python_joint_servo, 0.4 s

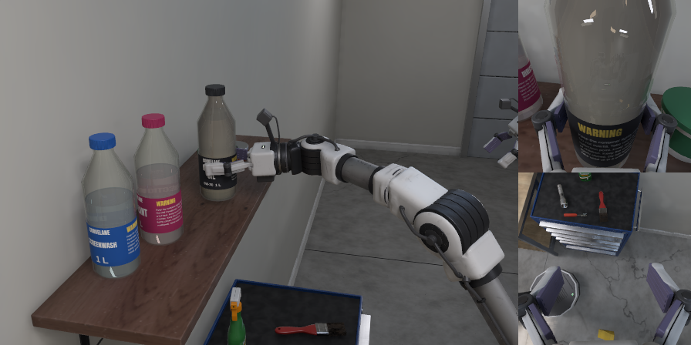R joints 167 10 77 25 -69 114, 584 -221 1557, 37 52 -77, 83 -56 3, 96. L joints 153 15 61 -94 -45 -96, 714 559 1663, 62 78 -10, 78 -62 0, 74. Torso joints 835. Camera -228 1028 2068, 79 -49 -38, -53 -85 0
right.servo_j([2.911, 0.181, 1.342, 0.429, -1.204, 1.996])
right.gripper.move(0.096)
left.servo_j([2.664, 0.256, 1.065, -1.644, -0.784, -1.682])
left.gripper.move(0.074)
torso.move(0.835)

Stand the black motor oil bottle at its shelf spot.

right.servo_j([2.913, 0.183, 1.345, 0.429, -1.201, 1.995])
left.servo_j([2.712, 0.228, 1.193, -1.698, -0.806, -1.576])
left.gripper.move(0.068)
